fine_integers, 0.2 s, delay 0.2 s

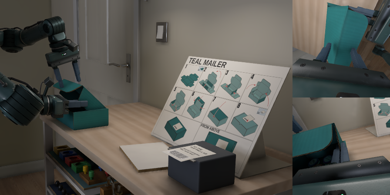R 511 -98 942, 100 0 -6, 0 -100 -2, 2. L 495 -4 1010, 26 1 -97, -97 -3 -26, 59. Base. Camera 43 -1301 1204, 51 84 -18, 86 -52 1
51082,-9785,94174,-22743,272,-21455,203,49503,-362,101033,-21063,20474,-2659,5854,0,0,0

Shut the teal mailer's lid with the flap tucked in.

51067,-9781,94027,-22912,326,-21233,22,51044,-370,98579,-20931,20366,-2899,3951,0,2,-3
